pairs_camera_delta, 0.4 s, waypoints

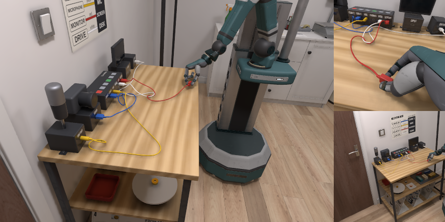R 122 -148 1121, -18 98 -1, -95 -17 25, 0, tips 15 36 124, 16 59 125, 7 44 65. Base. Camera 525, 5 -83 -55

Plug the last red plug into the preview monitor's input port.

position x=+1 y=-15 z=-10 rotation rx=+0.0 ry=+0.5 rz=-0.1 grip=-1 thumb thumb_x=+1 thumb_y=+5 thumb_z=-1 index index_x=+0 index_y=-5 index_z=-2 middle middle_x=+0 middle_y=+1 middle_z=+0 | base forward=+0 left=+0 turn_left=+0.0
